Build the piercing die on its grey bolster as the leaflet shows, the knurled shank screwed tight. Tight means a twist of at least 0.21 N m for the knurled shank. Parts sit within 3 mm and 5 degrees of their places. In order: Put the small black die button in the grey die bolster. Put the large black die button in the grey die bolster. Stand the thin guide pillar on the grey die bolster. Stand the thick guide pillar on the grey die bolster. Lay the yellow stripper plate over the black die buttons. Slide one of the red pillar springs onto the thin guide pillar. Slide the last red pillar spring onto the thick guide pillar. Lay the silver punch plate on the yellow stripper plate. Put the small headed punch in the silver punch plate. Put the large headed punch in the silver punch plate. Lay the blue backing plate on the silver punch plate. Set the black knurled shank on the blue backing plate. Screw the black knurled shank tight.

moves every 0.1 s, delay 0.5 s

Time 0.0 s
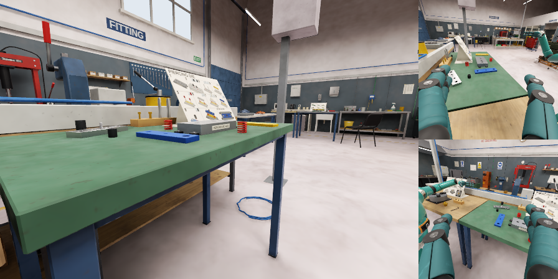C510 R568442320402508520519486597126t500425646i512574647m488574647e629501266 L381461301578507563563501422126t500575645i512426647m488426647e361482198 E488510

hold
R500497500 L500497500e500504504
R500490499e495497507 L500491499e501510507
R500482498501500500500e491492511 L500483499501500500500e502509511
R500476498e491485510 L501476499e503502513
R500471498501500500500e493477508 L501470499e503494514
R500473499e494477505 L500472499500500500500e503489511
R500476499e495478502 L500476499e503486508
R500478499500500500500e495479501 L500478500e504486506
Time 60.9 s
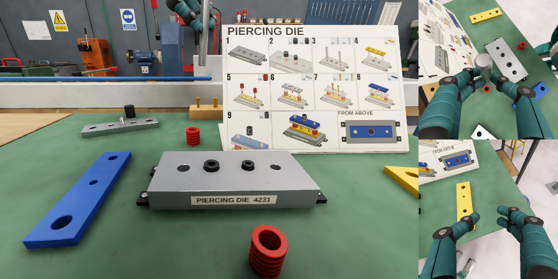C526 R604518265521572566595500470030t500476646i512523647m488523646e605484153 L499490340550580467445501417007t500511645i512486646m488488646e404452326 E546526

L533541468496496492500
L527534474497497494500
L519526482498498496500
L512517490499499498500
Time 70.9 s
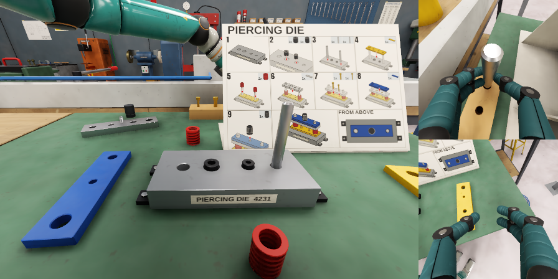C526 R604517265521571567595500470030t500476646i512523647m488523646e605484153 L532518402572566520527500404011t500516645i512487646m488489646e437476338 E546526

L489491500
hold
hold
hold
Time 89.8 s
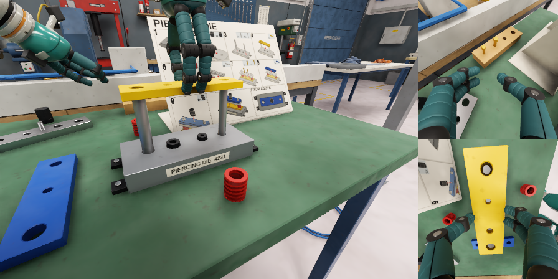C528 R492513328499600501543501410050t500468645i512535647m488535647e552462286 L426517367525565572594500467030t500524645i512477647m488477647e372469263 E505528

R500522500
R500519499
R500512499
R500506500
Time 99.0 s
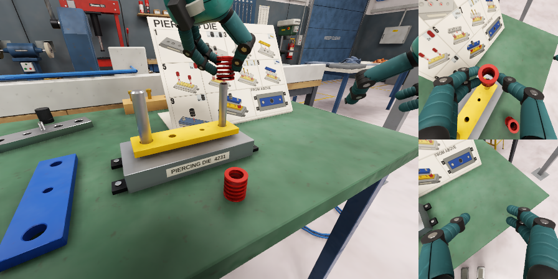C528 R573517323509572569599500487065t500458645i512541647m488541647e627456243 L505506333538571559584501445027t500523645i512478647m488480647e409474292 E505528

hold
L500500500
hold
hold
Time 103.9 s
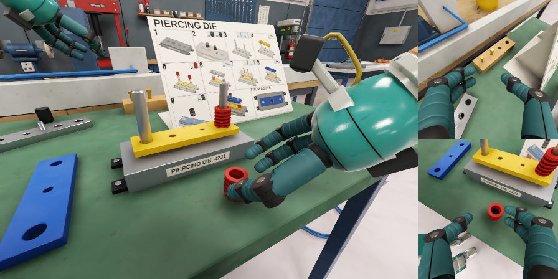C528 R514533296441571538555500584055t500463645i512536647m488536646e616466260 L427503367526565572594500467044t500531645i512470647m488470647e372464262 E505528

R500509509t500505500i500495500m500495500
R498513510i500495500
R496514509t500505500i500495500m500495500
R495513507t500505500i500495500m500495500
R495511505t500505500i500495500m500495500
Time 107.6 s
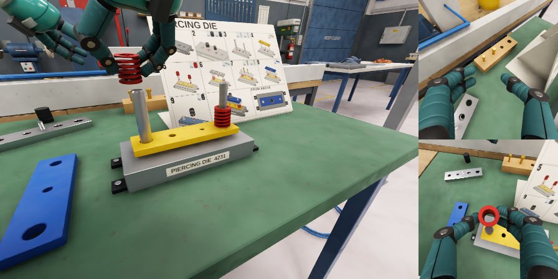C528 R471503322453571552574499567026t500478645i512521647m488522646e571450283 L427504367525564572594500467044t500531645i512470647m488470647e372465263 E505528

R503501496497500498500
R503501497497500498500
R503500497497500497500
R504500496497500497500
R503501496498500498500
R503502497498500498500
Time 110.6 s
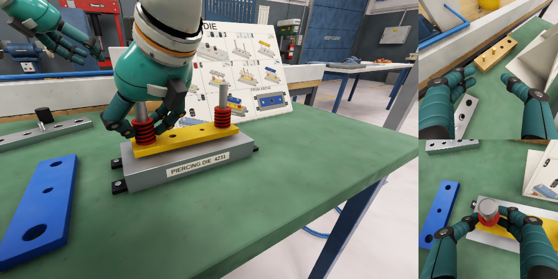C528 R474527319459578547574499567026t500478645i512522647m488522647e569462285 L427504367525564572594500467044t500531645i512470647m488470647e372465262 E505528

R500500500t500498500i500502500m500502500e499496500 L480518488487507506500
Rt500497500i500503500m500503500 L475523484481509508500
R501500500t500496500i500504500m500504500 L473525483478511509500
R501498499t500493500i500507500m500506500 L474525484477512511500m500499500
R502496498i500505500m500504500 L474526484477512513500
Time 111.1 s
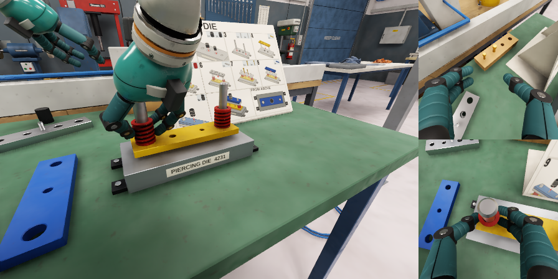C528 R474528319459578547574499567028t500478645i512523647m488524647e569462285 L424507366525569568594500465065t500542645i512460647m488459647e371464262 E505528

R505492496m500502500 L475526484477512514500
R510483491 L476526484479511514500
R514476486 L478525485482510513500
R515478488 L483521488487507510500
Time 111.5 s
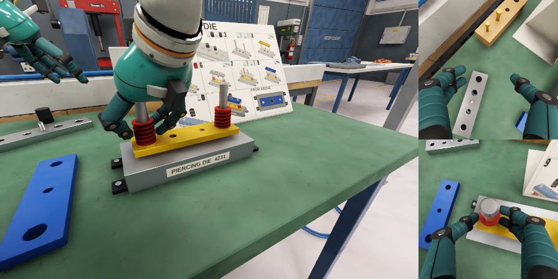C528 R474527318459578547574500567040t500471646i512529647m488529647e569461285 L411519357521591536586500449079t500549645i512453647m488452647e373464265 E505528

R518485494500501500500 L488516492492505508500
R529491503500503501500 L493511496495503505500
R542496509501505501500e538495486 L497507499
R553499513501507501500e544496481 L499503500499500501500
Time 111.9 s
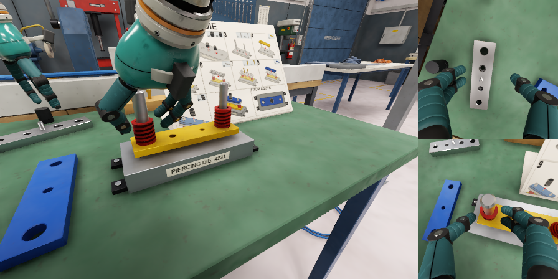C528 R478520314458578547574500567044t500469646i512530647m488530647e573457283 L402529351508599509578499438079t500549645i512453647m488452647e380467273 E505528

R558499515502508501500e547498476 L500501499500500501500
R560501517502509502500e546500473
R559501517502510502500
R559502517502510501500
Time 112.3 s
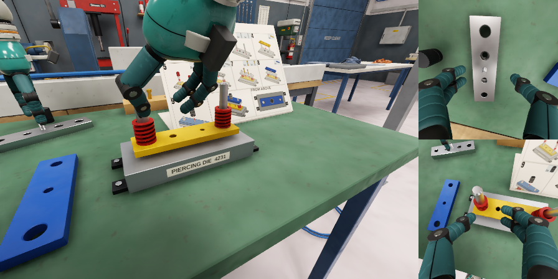C528 R491516315460577549577500564044t500469646i512530647m488530647e585453279 L398534348501600500575499434079t500549645i512453647m488452647e383469276 E505528

R559500518503510501500
R559501518503510501500e531498468
R560502518503510501500e527497469
R559501518503510501500e523498470
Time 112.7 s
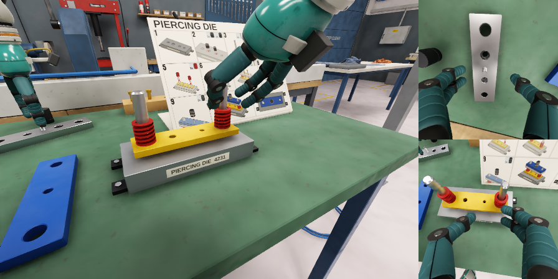C528 R516516321465575556585500553044t500469646i512530647m488530647e605453268 L398535348500600500575500434079t500549645i512453647m488452647e383469276 E505528

R558503518502509501500e520500472
R556500518502508501500e516498475
R552503516502507501500e512499480
R540501513502505500500
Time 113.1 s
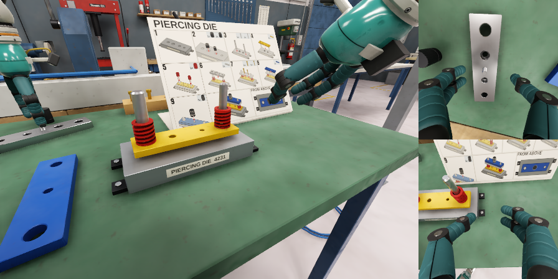C528 R543516329472571564592500540044t500469646i512530647m488530647e619453254 L398535348500600500575500434079t500549645i512453647m488452647e383469276 E505528

R526499508501503500500
R513501503500502500500
hold
R500500501
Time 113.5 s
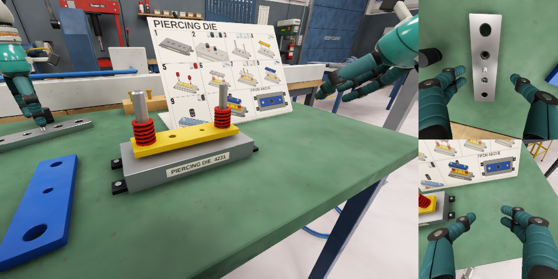C528 R567517335479569569596500528044t500469646i512530647m488530647e626452243 L398535348500600500575500434079t500549645i512452647m488452647e383469276 E505528

hold
R500500500 L500501501t500496500i500504500m500504500
L499505502t500495500i500505500
L498510502500499500500i500505500m500505500
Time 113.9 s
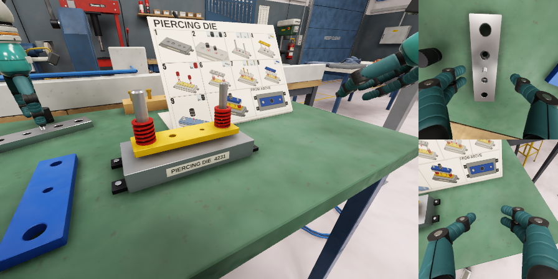C528 R575517337481568571597500525044t500469646i512530647m488530647e627452241 L398535348500600500575500434079t500549645i512452647m488452647e383469276 E505528

L498515502t500497500i500505500m500505500
L498517503500499500500t500496500i500505500m500505500
L499516502t500495500i500505500m500505500
L499513501t500495500i500505500m500505500
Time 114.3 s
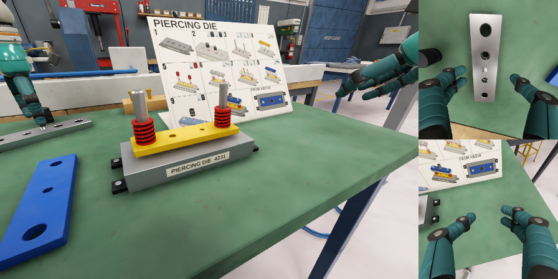C528 R575517337481568571597500525044t500469646i512530647m488530647e627452241 L398536349500600500575500434072t500545645i512456647m488455647e383470276 E505528

R500500500 L500509500t500495500i500505500m500505500
L500505500t500495500i500505500m500505500
Lt500495500i500501500m500505500
Lt500495500m500501500
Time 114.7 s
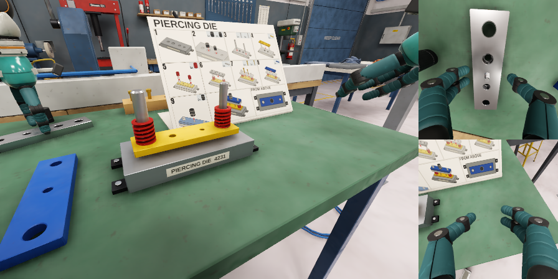C528 R575517337482568571597500525044t500469646i512530647m488530647e627452241 L397542350500600500576500435064t500541645i512461647m488460647e385473277 E505528

Li500504499m500504499
Lt500484496i500514497m500513497
Lt500474492i500523495m500523495
Lt500471490i500525494m500525494
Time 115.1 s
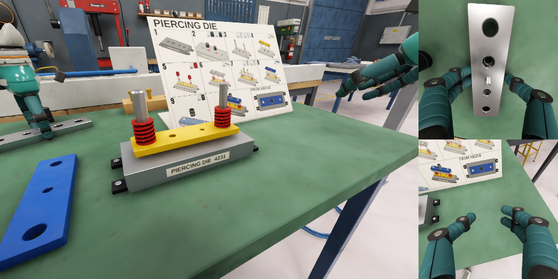C528 R575517337481568571597500525044t500469646i512530647m488530647e627452241 L397545350500600500576500435054t500535645i512464647m488465647e385474277 E505528

Lt500470490i500526494m500526494
L500498500
L500496500500499500500
L501487500500497500500t500470489
L502476499500493500500
L508460498501485500500
L515447495501477500500
L524447492500473500500
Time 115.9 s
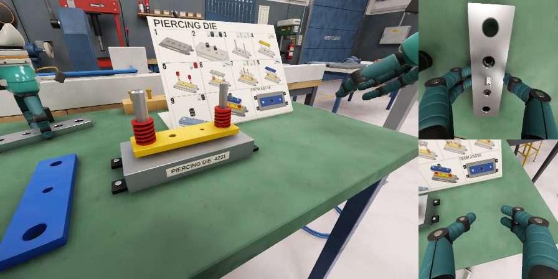C528 R574517337481568571597500525044t500469646i512530647m488530647e627452241 L397544350500600500576500435050t500533645i512466646m488466647e385474277 E505528

L529455489500471500500
L533464487500471500500e500483499
L534468487500471500500e503484501
L536472487499471500500e505487503
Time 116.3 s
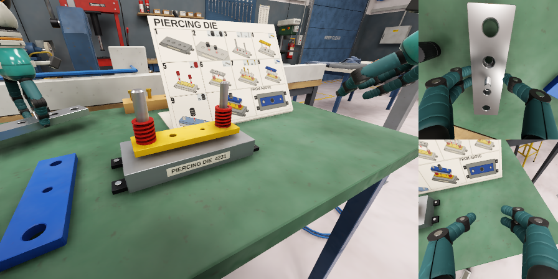C528 R575516337482568571597500525044t500469646i512530647m488530647e627452241 L400531348500600500588500453050t500533645i512466647m488466647e383468276 E505528

L537476486499470500500e506490504
L537480486500470500500e507492505
L536479486500471500500e508491505
L537482486500471500500e510492507
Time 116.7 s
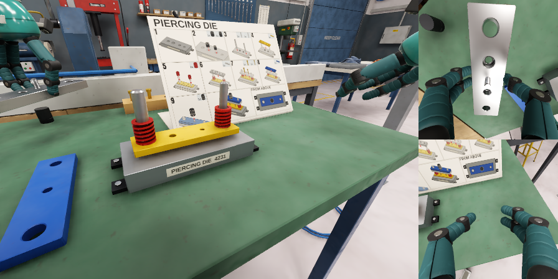C528 R574517337481568571597500525044t500469646i512530647m488530647e627452241 L413516343500600501600500494050t500533645i512466647m488466647e383460275 E505528

L537486485500470500500e511494509
L537485486500470500500e512493509
L538486486500471500500e515493510
L538488485500471500500e517493511
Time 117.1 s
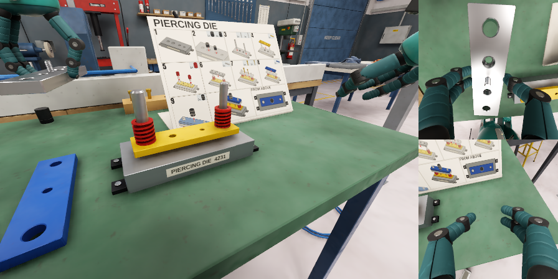C528 R574517337481568571597500525044t500469646i512530647m488530647e627452241 L431507337500600500591500542050t500533645i512466647m488466647e386457277 E505528

L539489485500470500500e518494511
L539491485500470500500e519495512
L540490485500471500500e521494512
L540492484500471500500e523494512
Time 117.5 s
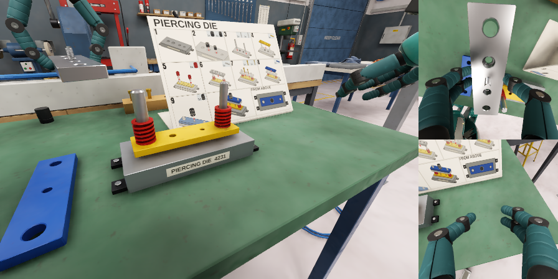C528 R575517337482568571597500525044t500469646i512530647m488530647e627452241 L445503331500600500569500573050t500533645i512466647m488466647e391454281 E505528

L542493483500470500500e526494512
L544495483500470499500e528494512
L545497483500471499500e531495512
L545501482500472500500e533497511
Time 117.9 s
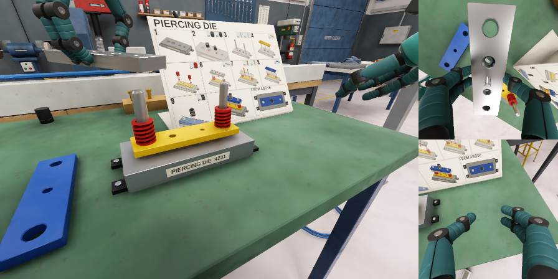C528 R575517337482568571597500525044t500469646i512530647m488530647e627452241 L462501325500600500531500595050t500533645i512466647m488466647e399452286 E505528

L544504483500474500500e534498510
L534507487500480500500e526500507
L522508491500486499500e517502504
L511505495500492499500e508502502
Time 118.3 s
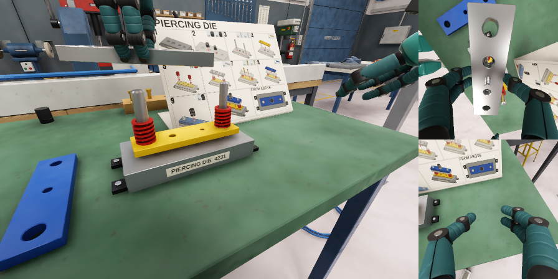C528 R575517337482568571597500525044t500469646i512530647m488530647e627452241 L480500318500600500488500599050t500533645i512466647m488466647e411450291 E505528

L504503498500496500500e503501501
L500501499500498500500e501501500
Le499499499
hold
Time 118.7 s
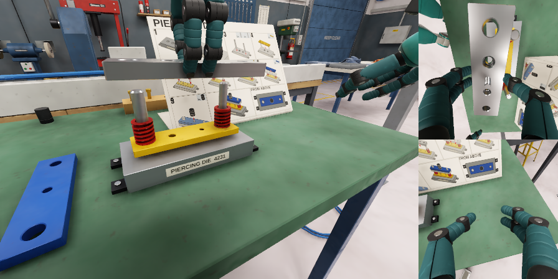C528 R574517337481568571597500525044t500469646i512530647m488530647e627452241 L495505312500600500459500591050t500533645i512466647m488466647e423451294 E505528

hold
L496497508500500499500
L491497518501499499500
L486498526501499498500
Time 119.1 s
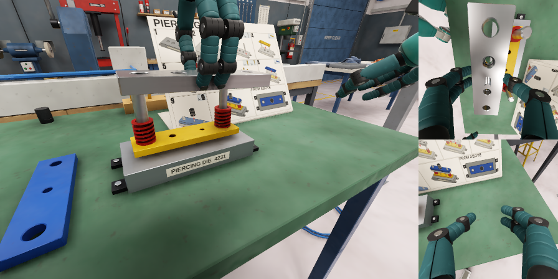C528 R574517337481568571597500525044t500469646i512530647m488530647e627452241 L496507311500600500455500589050t500533645i512466647m488466647e424452295 E505528

L484498529501500498500
L487500523501500498500
L492502514
L497504506
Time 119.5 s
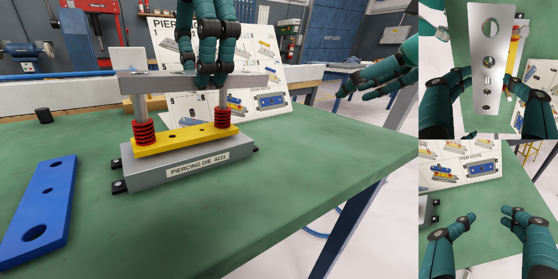C528 R574517337481568571597500525044t500469646i512530647m488530647e627452241 L494507315501600500455500589050t500533645i512466647m488466647e423453295 E505528

L499504501
L500501499
hold
hold
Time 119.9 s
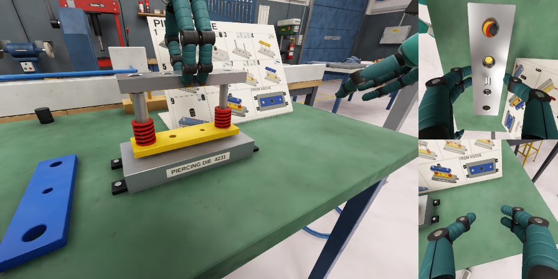C528 R574517337482568571597500525044t500469646i512530647m488530647e627452241 L489509325503600501454501589050t500533645i512466647m488466647e420455294 E505528

hold
hold
hold
L501495499
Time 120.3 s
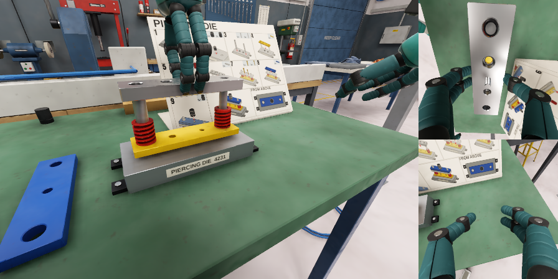C528 R574517337481568571597500525044t500469646i512530647m488530647e627452241 L489512326503600501454501589050t500533645i512466647m488466647e419456294 E505528

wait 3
L500504499
L500513499
L500519499
L500516499
L500510499
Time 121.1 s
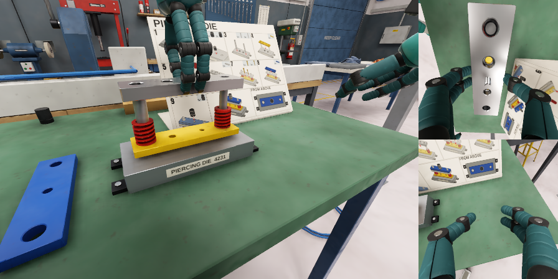C528 R575517337481568571597500525044t500469646i512530647m488530647e627452241 L489511325503600501454500589050t500533645i512466647m488466647e419456294 E505528

L500504499
L500500499
hold
hold
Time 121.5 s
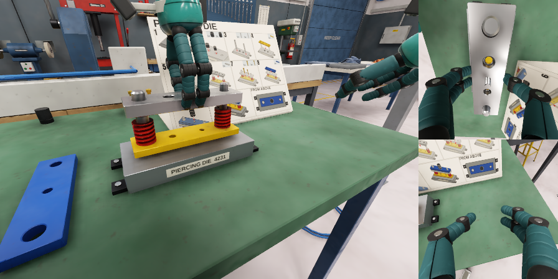C528 R574517337481568571597500525044t500469646i512530647m488530647e627452241 L489519325503600501454501589050t500533645i512466647m488466647e419460295 E505528

L500501499t500477494i500519496m500519495
Lt500492499i500507499m500507499
Lt500501500i500499500m500499500
L500499500t500502500i500498500m500498500
L500495500t500502500i500496500m500496500
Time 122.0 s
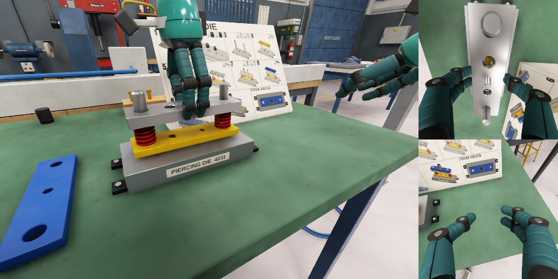C528 R575517337481568571597500525044t500469646i512530647m488530647e627452241 L489522325503600501454501589050t500533645i512466647m488466647e419462295 E505528

L499489499t500503500i500496500m500496500
L499479499t500506500i500495500m500495500
L499473500t500505500
L499476500499504502500t500503500
L499483500498510503500
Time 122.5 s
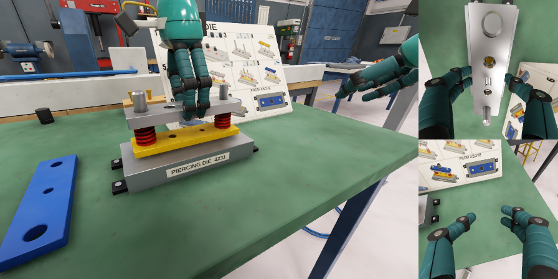C528 R575517337481568570597500525044t500469646i512530647m488530647e627452241 L489521325503600501454501589055t500537645i512464647m488464647e419461295 E505528

L498487501498517506500
L496487502498523508500
L494488502498527510500
L492489502499528510500
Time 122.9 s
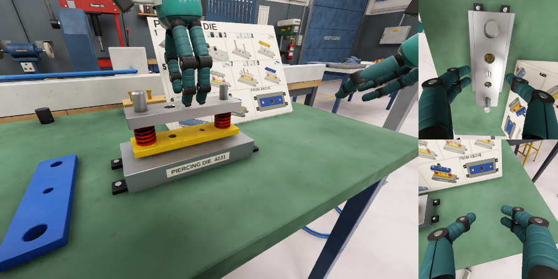C528 R574517337481568571597500525044t500469646i512530647m488530647e627452241 L489512325503600501456501590065t500542645i512460647m488460647e419457295 E505528

L492492503500529510500
L491494503501529510500e506487499
L490495503502529511500e503480496
L489495503503528510500e499482496
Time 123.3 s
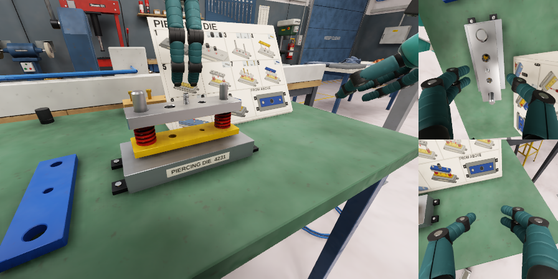C528 R575517337482568571597500525044t500469646i512530647m488530647e627452241 L487507326494600498481500598065t500542645i512459647m488459647e424453295 E505528

L489496502504528509500e494488496
L489499502505528509500
L489498503507529508500
L489500503507528507500
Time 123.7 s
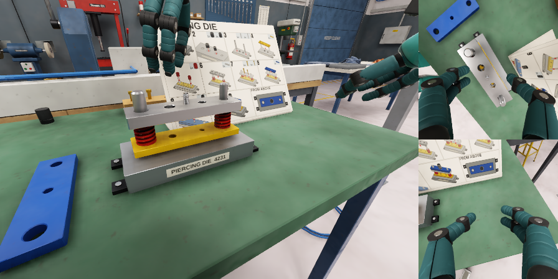C528 R574517337481568571597500525044t500469646i512530647m488530647e627452241 L482504327477597507530500596065t500542645i512459647m488459647e427447294 E505528

L488500502507528507500
L488501502508528506500
L488501503509529505500
L487501503509529504500
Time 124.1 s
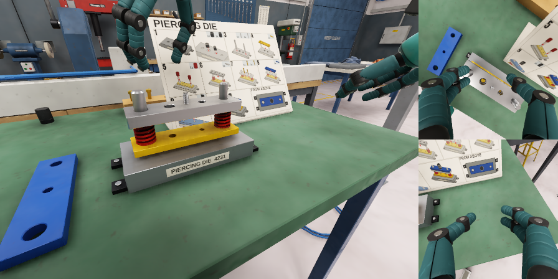C528 R574517337481568571597500525044t500469646i512530647m488530647e627452241 L478502329471593523562500578065t500542645i512459647m488459647e423443293 E505528

L486502503510528502500
L485503503510528501500
L484503504509527501500
L485503504509525500500
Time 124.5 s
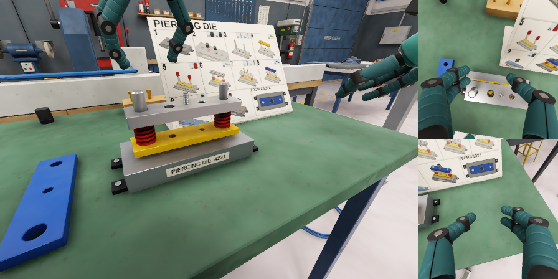C528 R574517337481568571597500525044t500469646i512530647m488530647e627452241 L473503330477586545589500545065t500542645i512459647m488459647e412442290 E505528

L488502503507519499500
L492501502505513499500
L496500502502507500500
hold
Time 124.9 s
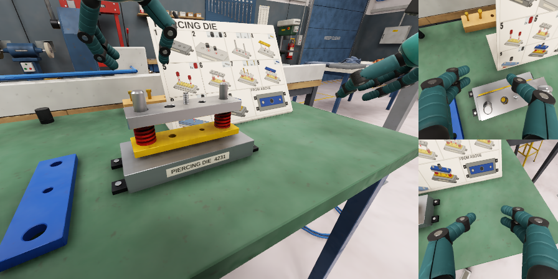C528 R575517337481568571597500525044t500469646i512530647m488530647e627452241 L468503332497578563600500504065t500542645i512459647m488459647e395445281 E505528

hold
L500500500
hold
hold
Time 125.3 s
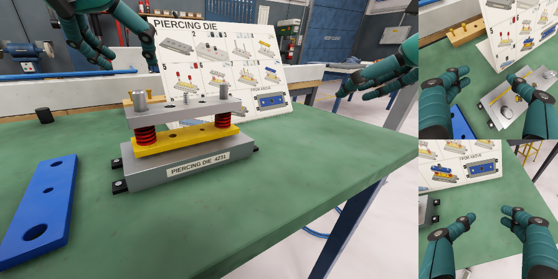C528 R575517337481568571597500525044t500469646i512530647m488530647e627452241 L464504333515572568598500479065t500542645i512459647m488459647e385447274 E505528

L500501500
L500501501
hold
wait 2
B503498496
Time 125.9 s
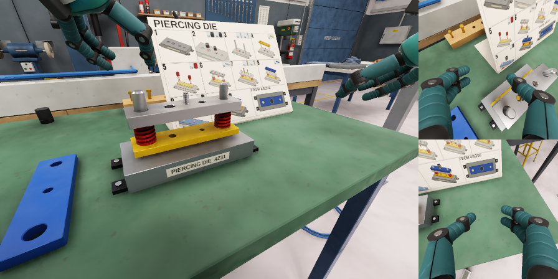C528 R575517337481568571597500525044t500469646i512530647m488530647e627452241 L463504333515572568598500478065t500542645i512459647m488459647e385447274 E505528

B510494484
B519487467
L502501503500500500500 B529480451
B536475440
B539473433
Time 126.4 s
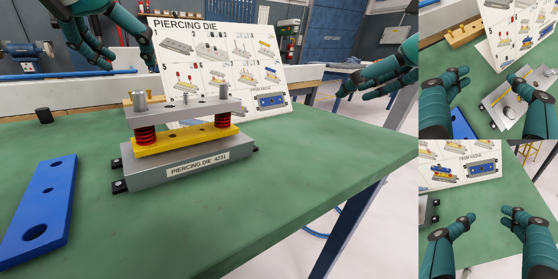C528 R574517337481568571597500525044t500469646i512530647m488530647e627452241 L463504334515572568598500478065t500542645i512459647m488459647e385447275 E505528

L501500500 B539472432
B536474437
B531478445
B523484459
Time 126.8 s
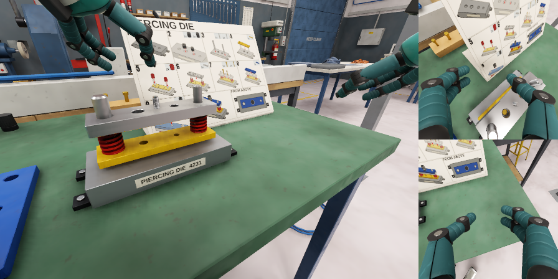C528 R575517337482568571597500525044t500469646i512530647m488530647e630452240 L463504334515572568598500478065t500542645i512459647m488459647e388447279 E505528

B514491476
hold
hold
hold
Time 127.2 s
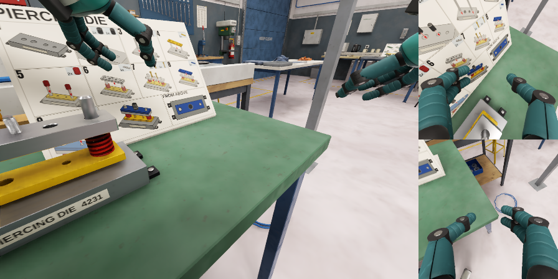C528 R575517337481568571597500525044t500469646i512530647m488530647e629452240 L463504334515572568598500478065t500542645i512459647m488459647e387447277 E505528

hold
hold
hold
hold
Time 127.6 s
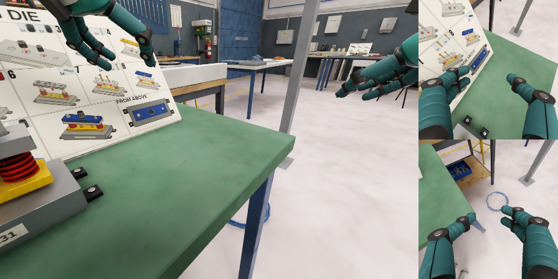C528 R574517337481568571597500525044t500469646i512530647m488530647e627452241 L463504334515572568598500478065t500542645i512459647m488459647e384447273 E505528

hold
E505500
E526499
E558497
